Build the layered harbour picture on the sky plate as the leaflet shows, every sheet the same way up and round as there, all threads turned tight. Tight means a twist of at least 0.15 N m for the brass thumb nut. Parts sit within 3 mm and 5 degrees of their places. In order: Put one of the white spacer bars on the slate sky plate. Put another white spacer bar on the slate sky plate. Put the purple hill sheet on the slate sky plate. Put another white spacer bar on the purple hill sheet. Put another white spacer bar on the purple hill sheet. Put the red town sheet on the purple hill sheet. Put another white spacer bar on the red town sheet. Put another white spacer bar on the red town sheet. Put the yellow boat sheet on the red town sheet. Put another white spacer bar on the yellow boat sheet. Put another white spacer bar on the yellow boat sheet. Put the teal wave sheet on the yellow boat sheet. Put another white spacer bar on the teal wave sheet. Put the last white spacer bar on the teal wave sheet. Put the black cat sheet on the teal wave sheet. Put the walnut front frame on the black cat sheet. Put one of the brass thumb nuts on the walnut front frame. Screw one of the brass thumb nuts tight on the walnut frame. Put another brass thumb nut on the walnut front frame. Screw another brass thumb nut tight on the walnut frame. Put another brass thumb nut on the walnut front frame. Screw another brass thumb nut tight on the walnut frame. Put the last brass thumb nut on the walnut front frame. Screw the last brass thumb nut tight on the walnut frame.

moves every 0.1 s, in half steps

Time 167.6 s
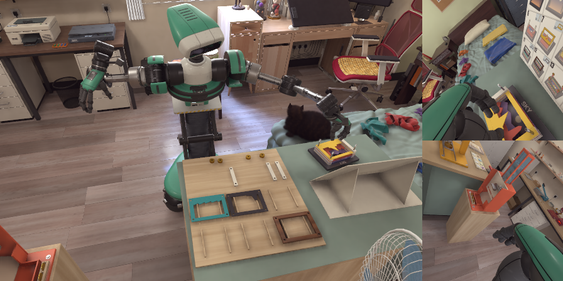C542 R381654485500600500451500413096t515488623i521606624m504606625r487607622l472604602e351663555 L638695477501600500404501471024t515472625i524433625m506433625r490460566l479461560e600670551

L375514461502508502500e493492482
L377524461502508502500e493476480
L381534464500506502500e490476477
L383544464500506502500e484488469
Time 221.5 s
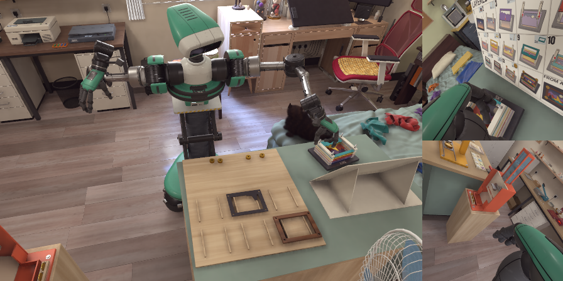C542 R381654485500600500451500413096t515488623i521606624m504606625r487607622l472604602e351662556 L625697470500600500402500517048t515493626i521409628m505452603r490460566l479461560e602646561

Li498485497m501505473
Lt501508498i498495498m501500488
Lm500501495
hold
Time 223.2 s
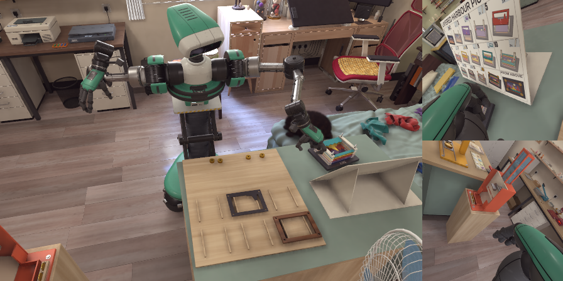C542 R381654485500600500451500413096t515488623i521606624m504606625r487607622l472604602e351662556 L604703459500600500410500544034t516488613i516422609m506456575r490460566l479461560e600646554

L384528442500544502500t501488493i501510498
L384530442500544502500t501490498i501505500
L386528442498544500500t500496499i500505500e468498444
L386528442498544500500i500502500e464498444
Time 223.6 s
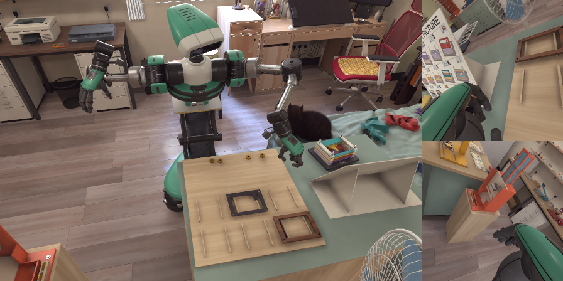C542 R381654485500600500451500413096t515488623i521606624m504606625r487607622l472604602e351662556 L580709447500600500428500570018t517476607i517431608m506456574r490460566l479461560e594645543

L384526442500544500500t500501500i500502500e458500441
L384528442500544500500t500498500e453512437
L385528440498544502500t500499500e452516441
L385528440498544502500t500497499i501504499m500500499r500500499l500500499e446518442
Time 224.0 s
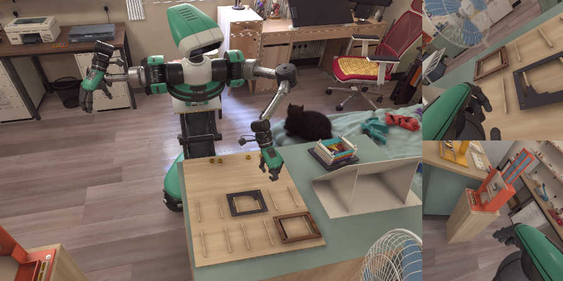C542 R381654485500600500451500413096t515488623i521606624m504606625r487607622l472604602e351662556 L558714436500600501451500587017t517476606i517432608m506457574r490460566l479461560e585647530

L390528444498542500500t500498500i500501500m501500500r500499500l500501500e440516444
L402528451498536500500t500497499i500503499
L421526460498530500500t501499500i500498500m500500501
L452528475498518500500
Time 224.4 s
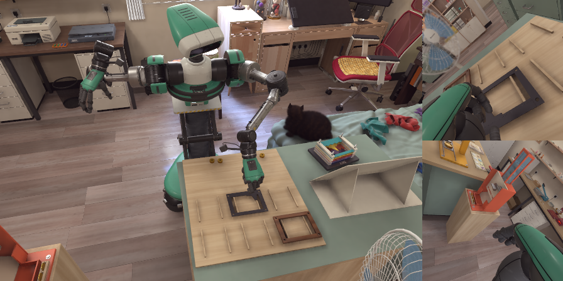C542 R380654485500600500451500413096t515488623i521606624m504606625r487607622l472604602e351662556 L535721425500600501479499598012t517473606i517435607m507457574r490459566l479461560e573651519

L481526487498508502500
L498516496l500499500
hold
hold
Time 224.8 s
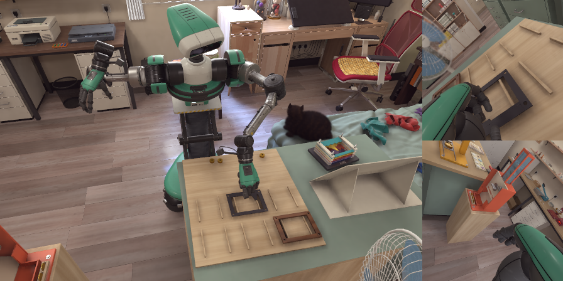C542 R381654485500600500451500413096t515488623i521606624m504606625r487607622l472604602e351662556 L532725423499600500483500598014t518473606i518432608m506457575r490459566l478461560e571653518

Lr500501500
hold
L500506500
L500510500
L498514500
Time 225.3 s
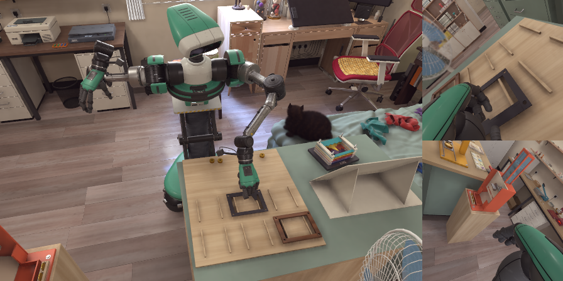C542 R381654485500600500451500413096t515488623i521606624m504606625r487607622l472604602e351662556 L532726423499600500483500598014t518473606i518432608m506457575r490460566l478461560e571654518

L498516500
L500516500
L500512500
hold
